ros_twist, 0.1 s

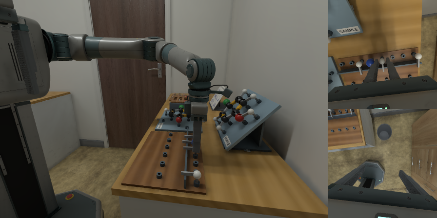R 453 -173 288, 0 0 -100, 0 -100 0, 128. L 727 210 49, -1 0 -100, 26 -97 -1, 29. Base. Camera 834 -285 337, -40 87 -29, 91 42 -2

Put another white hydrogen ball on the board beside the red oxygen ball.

right_twist: {linear: {x: -0.001, y: 0.003, z: 0.001}, angular: {x: 0.00, y: 0.00, z: 0.00}}
right_gripper: {position: 0.128}
left_twist: {linear: {x: -0.001, y: -0.001, z: -0.017}, angular: {x: -0.01, y: -0.03, z: -0.02}}
left_gripper: {position: 0.029}
cmd_vel: {linear: {x: 0.000, y: 0.000}, angular: {z: 0.00}}
